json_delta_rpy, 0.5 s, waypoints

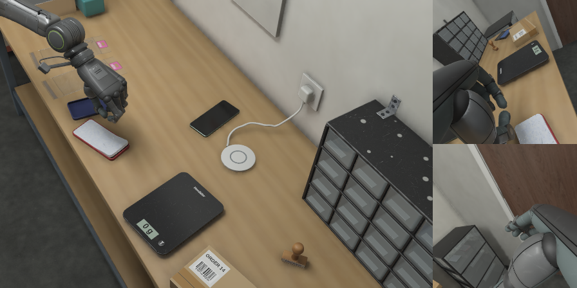R 618 -576 223, 58 68 -45, 79 -61 9, 114, tips 18 -13 147, 25 124 148, 5 125 149, -15 125 145, -33 123 122. L 470 511 119, 15 -9 -98, -88 45 -18, 0, tips 20 -44 128, 22 -68 130, 8 -52 88, -12 -48 77, -25 -46 69. Camera 861 -404 1123, -7 66 -74, 98 17 7

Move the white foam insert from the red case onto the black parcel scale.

{"right": {"position": {"x": 0.0, "y": -0.4, "z": -0.3}, "rotation": {"roll": 0.0, "pitch": -0.1, "yaw": 0.0}}, "left": {"position": {"x": 13.8, "y": -9.1, "z": -97.0}, "rotation": {"roll": -1.1, "pitch": -2.7, "yaw": -0.2}, "thumb": {"thumb_x": 1.0, "thumb_y": 0.4, "thumb_z": -0.1}, "index": {"index_x": 0.0, "index_y": -0.4, "index_z": -0.2}, "middle": {"middle_x": 0.0, "middle_y": 0.8, "middle_z": 0.0}, "ring": {"ring_x": -0.1, "ring_y": -0.2, "ring_z": 0.7}, "little": {"little_x": -0.2, "little_y": -1.0, "little_z": 1.4}}}
